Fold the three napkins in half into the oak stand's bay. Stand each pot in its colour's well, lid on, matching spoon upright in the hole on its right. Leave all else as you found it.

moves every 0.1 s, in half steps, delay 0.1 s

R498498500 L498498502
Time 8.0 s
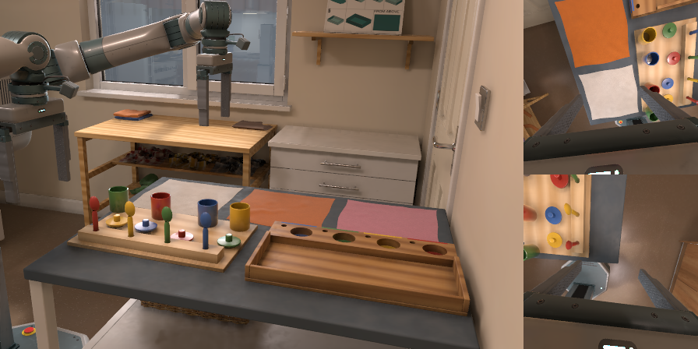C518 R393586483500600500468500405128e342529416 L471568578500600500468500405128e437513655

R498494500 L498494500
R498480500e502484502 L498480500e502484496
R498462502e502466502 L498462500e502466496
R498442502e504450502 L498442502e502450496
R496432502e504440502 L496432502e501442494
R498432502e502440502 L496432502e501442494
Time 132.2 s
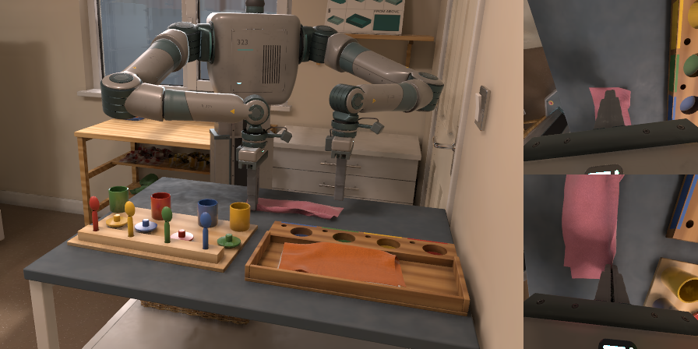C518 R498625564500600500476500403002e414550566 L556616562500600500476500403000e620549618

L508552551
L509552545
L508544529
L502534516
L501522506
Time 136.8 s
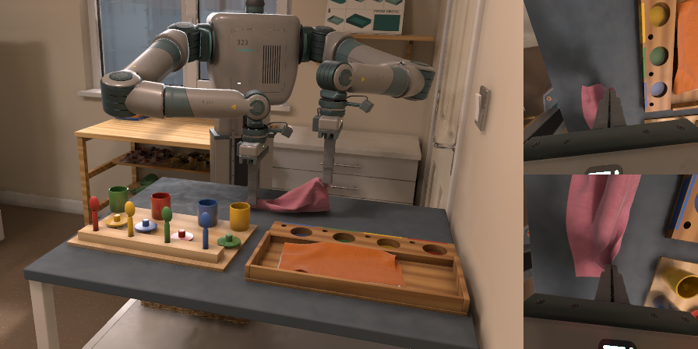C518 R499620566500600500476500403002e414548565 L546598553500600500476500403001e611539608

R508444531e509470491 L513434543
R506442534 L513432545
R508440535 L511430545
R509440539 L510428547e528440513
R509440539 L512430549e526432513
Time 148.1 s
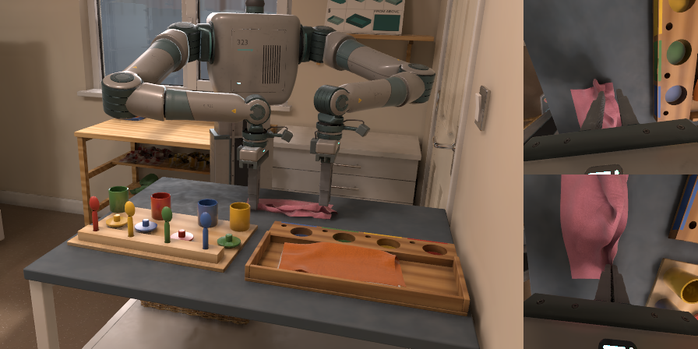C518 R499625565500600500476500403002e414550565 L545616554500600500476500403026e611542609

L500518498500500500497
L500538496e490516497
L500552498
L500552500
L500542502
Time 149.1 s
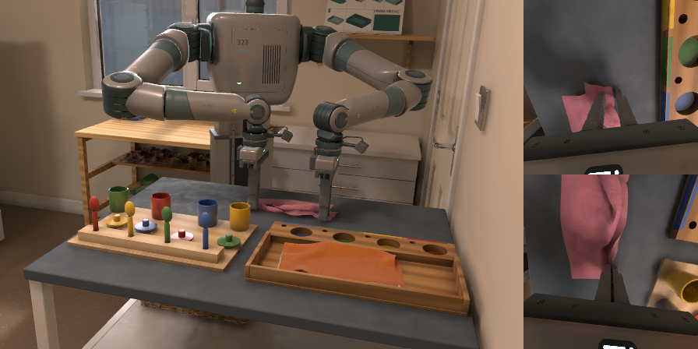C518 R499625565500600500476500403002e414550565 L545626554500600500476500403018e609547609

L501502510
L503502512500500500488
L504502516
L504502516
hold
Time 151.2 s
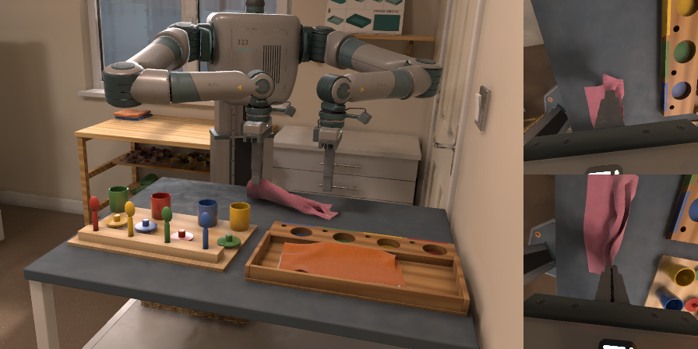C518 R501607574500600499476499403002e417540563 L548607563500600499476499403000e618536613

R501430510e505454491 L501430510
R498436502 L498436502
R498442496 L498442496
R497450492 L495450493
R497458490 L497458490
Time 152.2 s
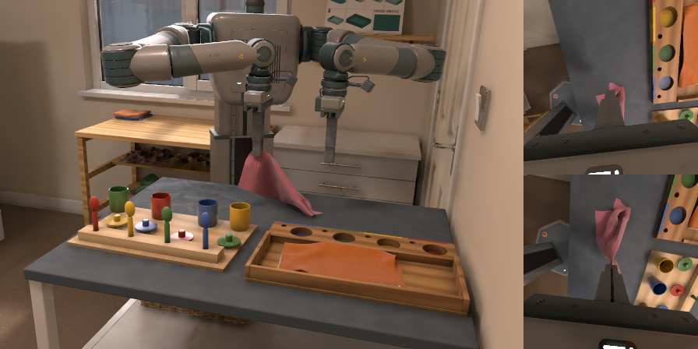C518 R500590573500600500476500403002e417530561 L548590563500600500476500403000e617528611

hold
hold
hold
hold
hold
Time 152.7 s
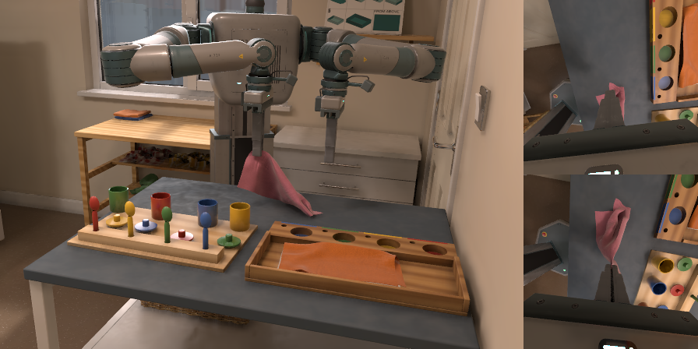C518 R500590573500600500476500403002e417530561 L548590563500600500476500403000e617528611

hold
hold
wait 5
R492506499 L494510497500500500534
R485516496 L485522492
R477528491 L478534486
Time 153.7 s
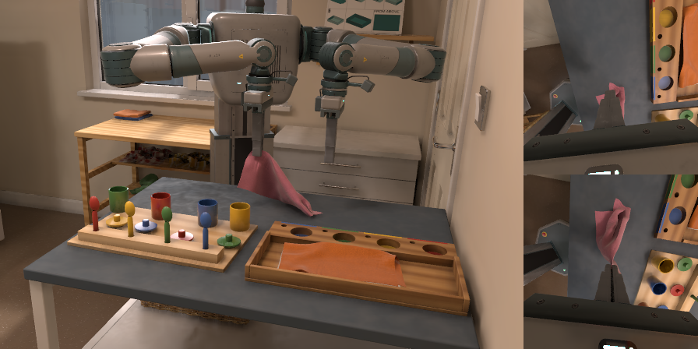C518 R500590573500600500476500403002e416531561 L547591562500600500476500403027e617529611

R472534487 L472542483
R470538487 L470548483
R468540488 L470550483
R470540487 L470550483
R470538487 L472550485e468526484
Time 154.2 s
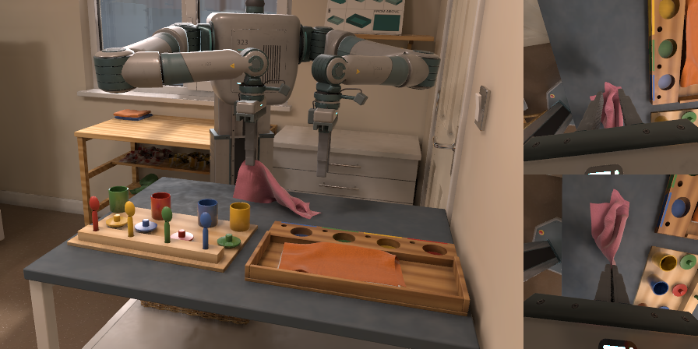C518 R495597570500600500476500403002e410535563 L542599559500600500476500403034e611534608

R475538489 L474548487
R477532491 L476542489
R483522494 L485528492
R492512497
hold
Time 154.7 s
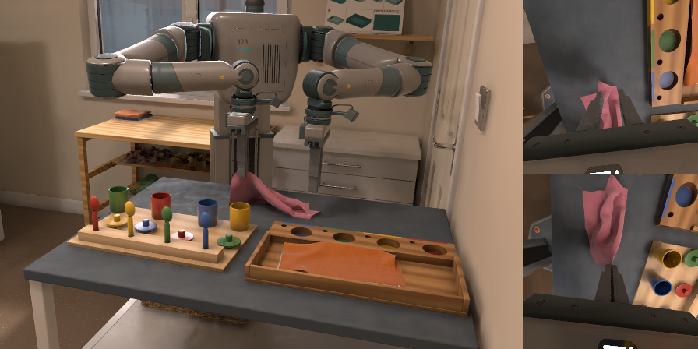C518 R490604568500600500476500403002e405538565 L538608556500600500476500403034e607538606

hold
hold
L486532500504500500496
L470566498508500497500
L457588497510500497500
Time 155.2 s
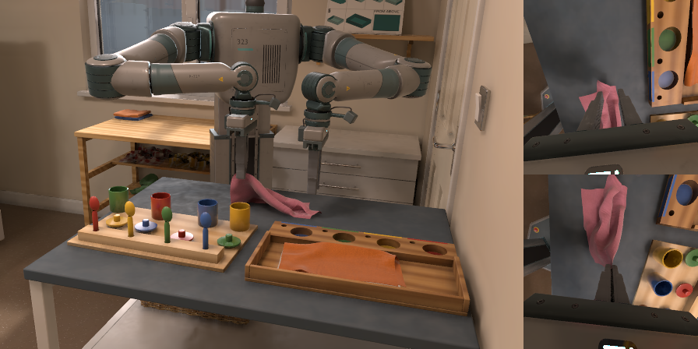C518 R490604568500600500476500403002e405538565 L537610556500600501476501403030e604540605

L455588497510500497500
L468570500
L483552506504500500500
L495532507
L501520506e494508499
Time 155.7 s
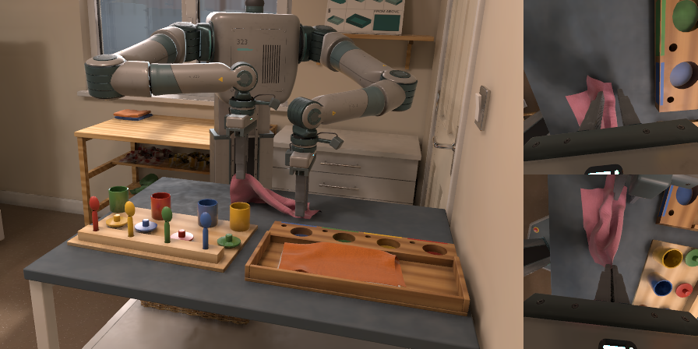C518 R490604568500600500476500403002e405538565 L530625555502600507476507403030e596548603

L502512502
L502504502500500500494
L502504504
L503504508500500500489
L503504510
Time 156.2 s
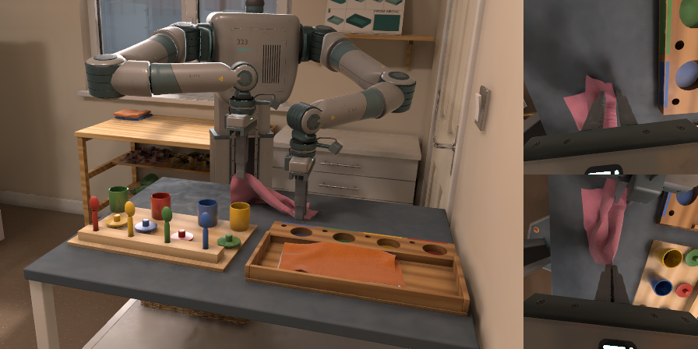C518 R490604568500600500476500403002e405538565 L530627556502600507476507403018e596548602

L503504512500500500494
L504504514
L504504514500500500494
L504504518500500500494
L506506517
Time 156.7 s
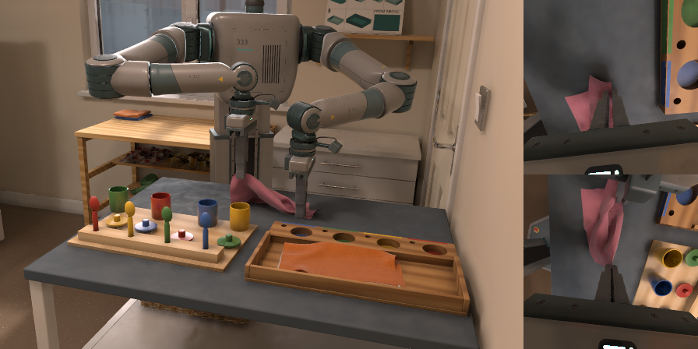C518 R490604568500600500476500403002e405539565 L530626557502600506476507403004e597548603

L506506515500500500495
hold
hold
L503504508
L503500508500500500500
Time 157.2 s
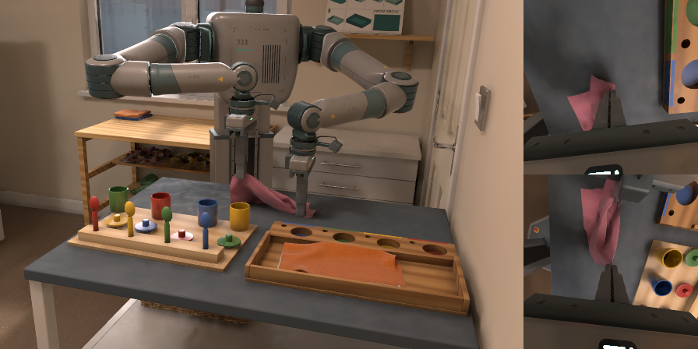C518 R490604568500600500476500403002e405539565 L531626558502600506476506403002e598548603

L503494508498500500500
L505486505494500503500
L506478503490500503500
L504478503
hold
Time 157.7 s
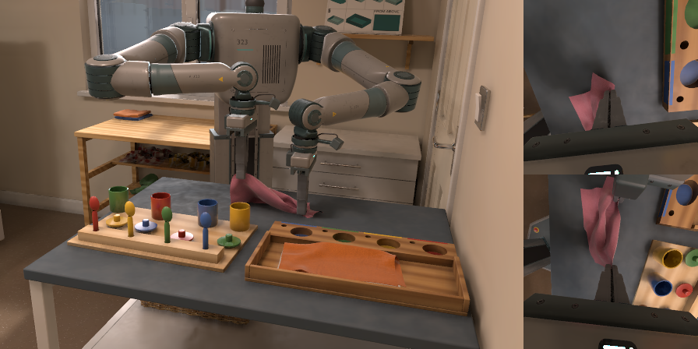C518 R490604568500600500476500403002e405538565 L532624559501600502476502403002e601547605

L500492502
hold
hold
hold
R502494504 L506486503
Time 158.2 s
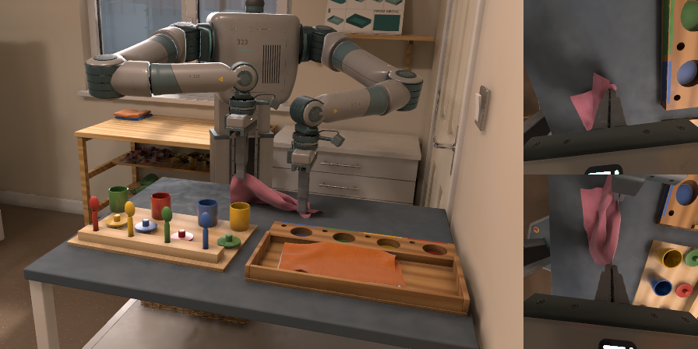C518 R490604568500600500476500403002e405538565 L531624559501600502475502403002e601547605

R505492505 L510472503498500500500
R507488505 L514458502
R509486505 L519452504496500500500
R509482505 L521446504
R509480507 L523442503
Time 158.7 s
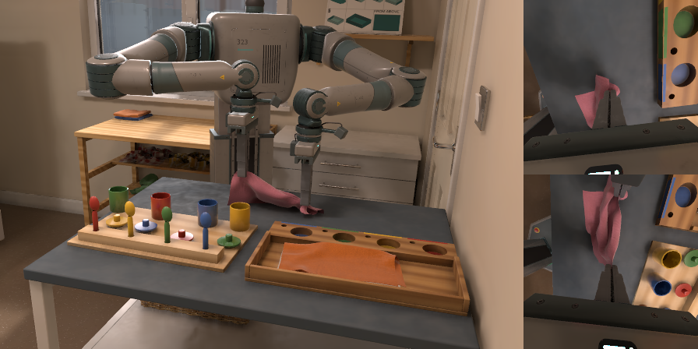C518 R491603568500600500476500403002e406538565 L534617559500600500475500403002e605543606

R511476507 L523438503e521462504
R511474507 L522436501e521458504
R513470507 L524434501
R515468506 L522436501
R515466506 L522436501
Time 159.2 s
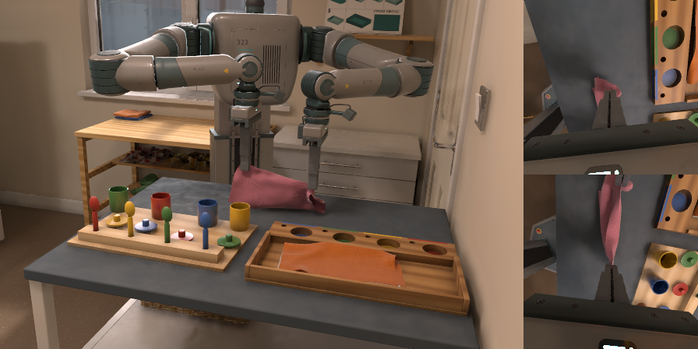C518 R493598569500600500476500403002e408536564 L538606559500600500475500403002e608537606

R515466504 L522438499
R512466503 L520438498
R512466501 L516442496
R510470499 L513446494
R510474499 L511452495
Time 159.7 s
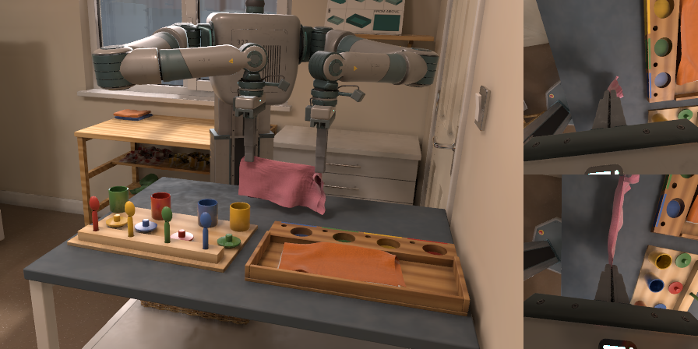C518 R496592569500600500476500403002e412532562 L542594558500600500475500403002e611529607

R506480501 L508466497
R504488502
hold
hold
hold
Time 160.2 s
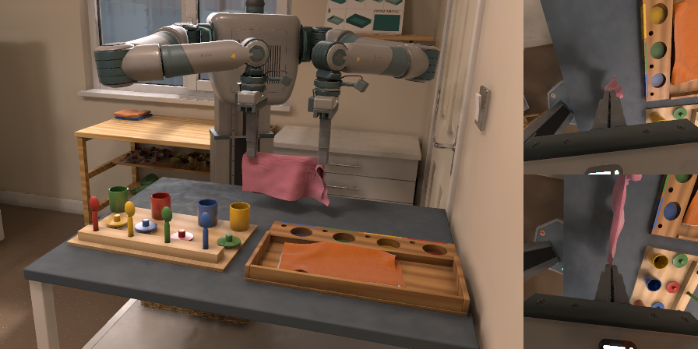C518 R497589569500600500476500403002e413530562 L543590557500600500475500403002e611527607

hold
hold
hold
hold
hold
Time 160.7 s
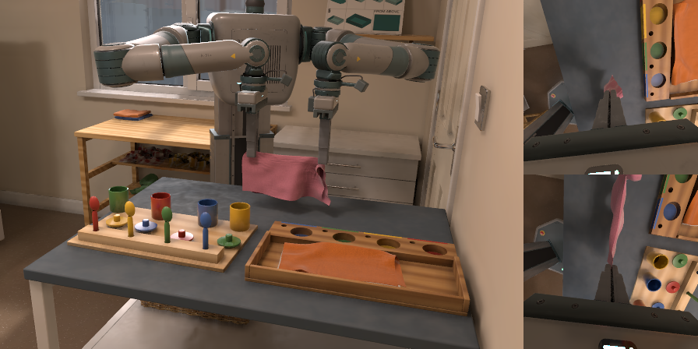C518 R497589569500600500476500403002e413530562 L543590557500600500475500403002e611527607

hold
hold
hold
R514494486492500501500 L516494486492498503500
R531490470484500504500 L535490470484500504500
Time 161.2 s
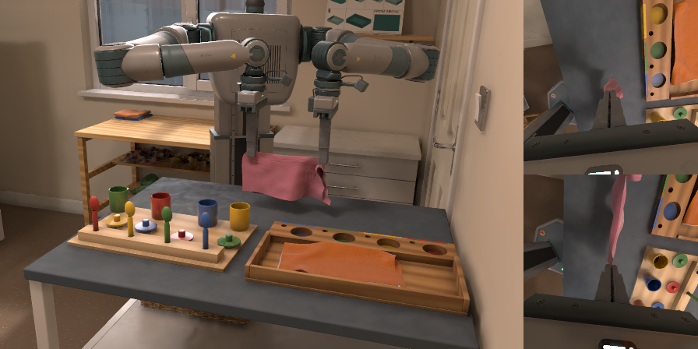C518 R497589568500600499476499403002e413530562 L543589557500600499475499403002e612527607

R547486454478500505500 L551486454479500507500
R554484447475500507500e571474486 L558486445473500507500e544500533
R557484439473500507500e575474487 L559484437471500508500e544502535
R556484431471500508500e573472489 L558484431469500508500e540502531
R555486423469500508500e573476491 L557484423469500508500e536508530
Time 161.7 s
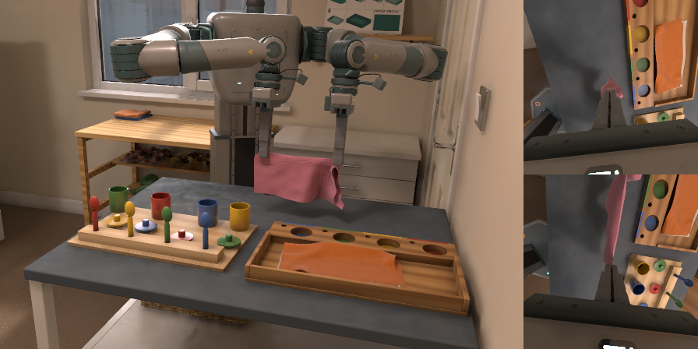C518 R507587558496599484476483404002e425526560 L553587546496598483476483405002e620527613

R555488417469500508500e572478493 L557486417469500508500e529508525
R556486409466500506500 L556488411469500508500
R555488405466500506500 L555488405468500506500
R550488399466500506500 L552490399466500506500
R546490394467500508500 L546490394466500506500
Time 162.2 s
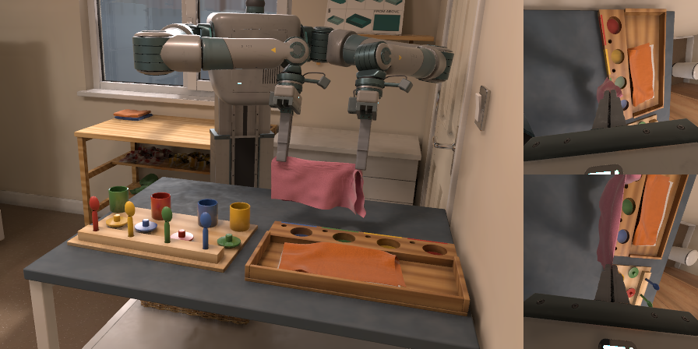C518 R518585540491593464478462410002e439522559 L564585528491593464477463410002e625529618

R537492391467500508500 L538492393467500508500
R529494390467500508500 L531494392467500508500e489526493
R521496389466500506500 L523496388467498508500
R515498385466500506500e539500503 L517498387465498508500
R510500384466500506500e537504504 L508500384465498508500
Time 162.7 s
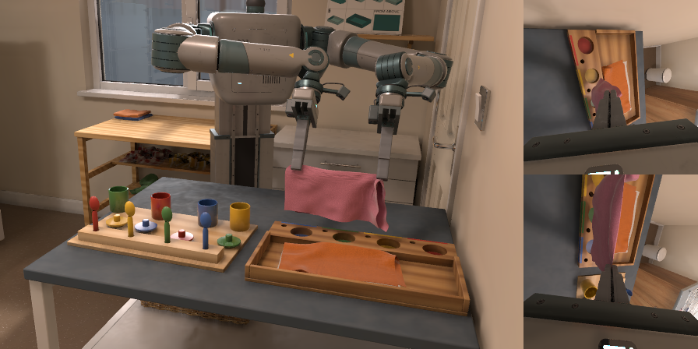C518 R524584519486582445480443420002e449521559 L571585507486583445480444420002e623534617

R502502385467500508500e532506502 L503504387467500508500
R495504390469498508500 L495506390468500506500
R487506393471498508500 L487506393470500506500
R480510398472498505500 L480510400472500505500
R476514404474500505500 L474512404472500505500
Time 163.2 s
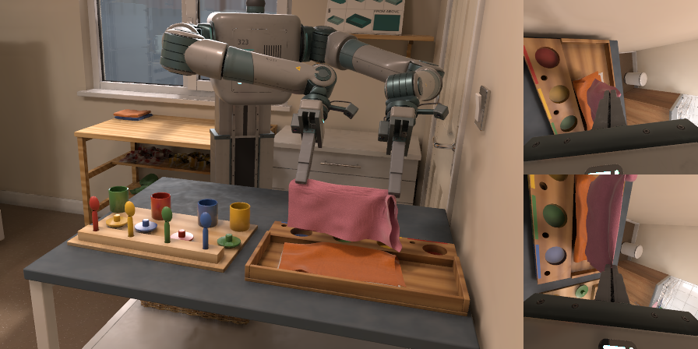C518 R524586497482569430483428433002e453522560 L571586485482569430483428433002e615541612

R473518411476500505500 L473516411476500505500
R476520416478500505500 L474518417476498505500e423526459
R477520422480500504500 L475518422480498504500e417522460
R478520430482500504500 L476520432482498504500e417522462
R484514452 L482512454e432518468
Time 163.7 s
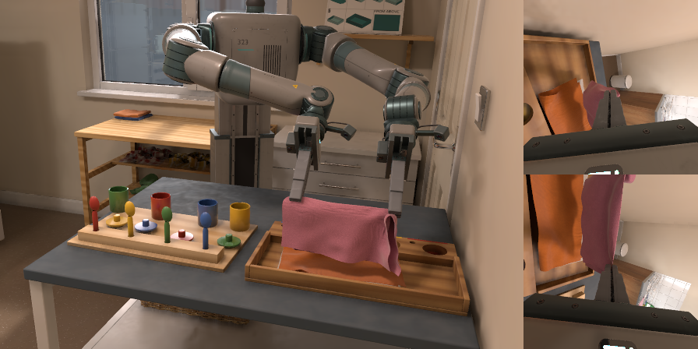C518 R520589480480558421486419444002e455528561 L567590468480558421486419443002e601546605

L489506475e455510481
L495500493496500500500e475506489
R498498500 Le485502494
hold
hold
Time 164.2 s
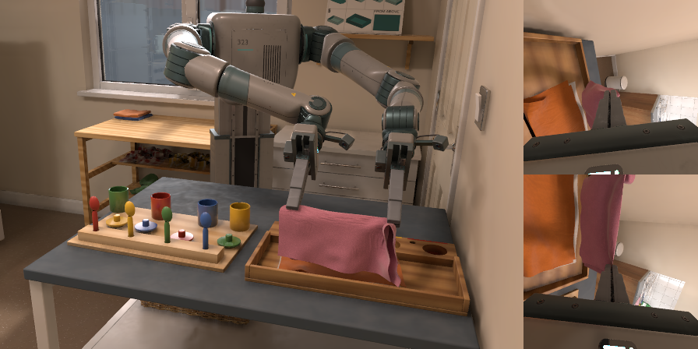C518 R519591477480556420486417446002e456529561 L566591465480556419486417446002e597547603

hold
hold
hold
L497494506
hold
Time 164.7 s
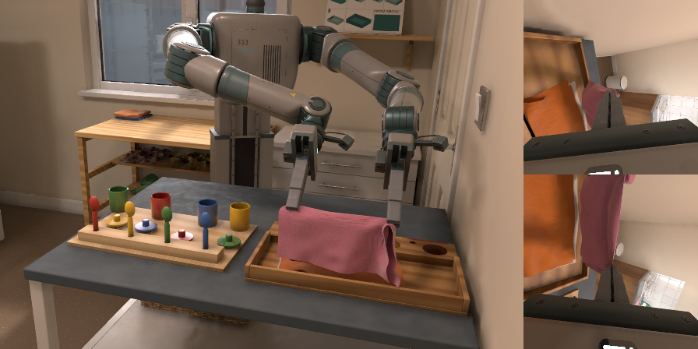C518 R519591476480556420486417446002e456529561 L565591465480556419486417446002e597547603

hold
L497496506
hold
hold
hold
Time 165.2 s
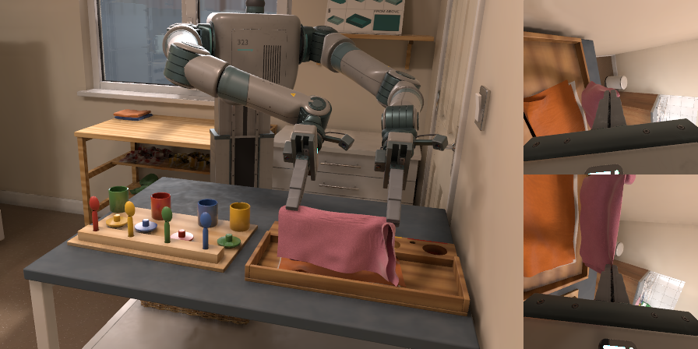C518 R519591476480556420486417446002e456529561 L565591465480556419486417446002e598547603

hold
hold
hold
hold
hold
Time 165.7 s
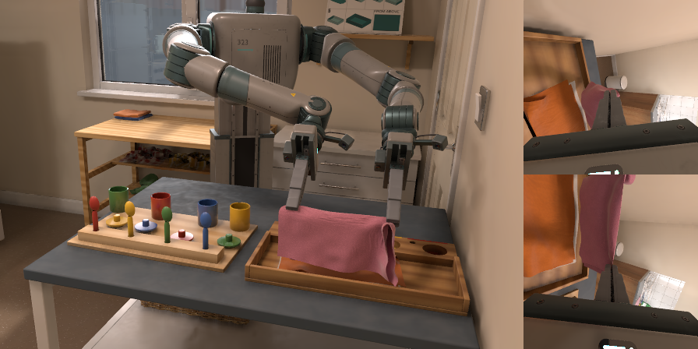C518 R519591476480556420486417446002e456529561 L565591465480556419486417446002e598547603

R501498510 L503496512
R506498517 L508498519
R513498523 L513498525
R517498524 L515500526
R517500522 L517500522
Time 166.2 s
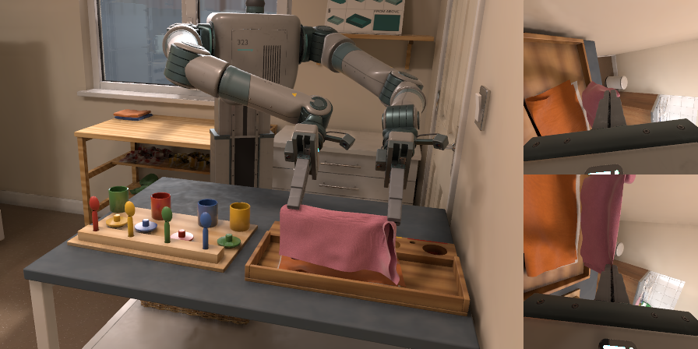C518 R520591479480556419486417446002e456529561 L567591467480556419486417446002e601548605

R516504516e519500506 L514504518
R513512510e525510505 L516512512
R513518505e521514508 L513518509
R506520499e521520506 L506518501
R499514492498500500500e513516505 L499512492498500500500
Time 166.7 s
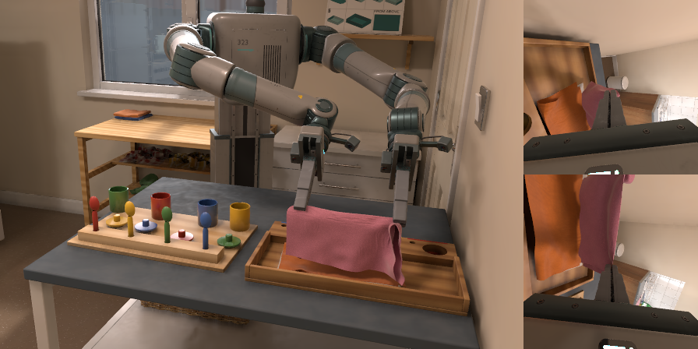C518 R523593481480556420486417446002e459530562 L570594469480556419486417446002e604550607

R492508483 L488506483
R485502476496500500500 L483502478496500500500
R481500474 L481498476
R479498476496500500500 L479496478496498500500
R478498481 L480496480496498500500
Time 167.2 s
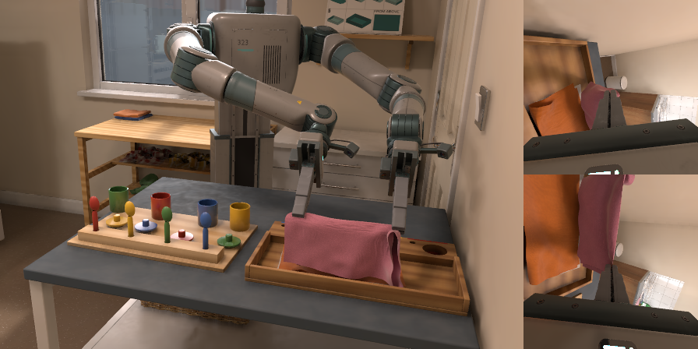C518 R521595477479554419487416447002e460531562 L568595465479555419486416447002e599550604

R480498484 L478496484
R478496486498498500500 L478496488496500500500
R478496488 L479496490
R483496492498500500500 L483496496
hold
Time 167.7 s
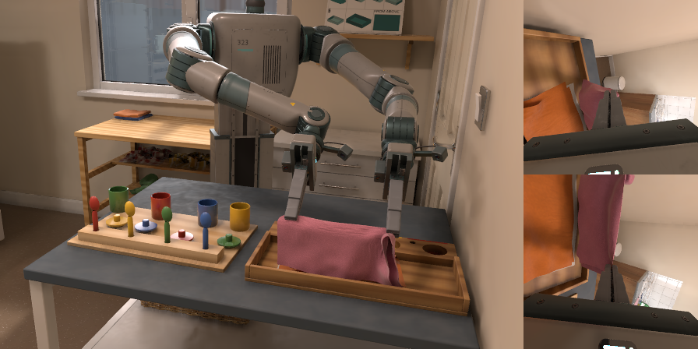C518 R517595473480553418487415448002e456532561 L564595461479553418487415449002e592550601

hold
hold
hold
hold
hold
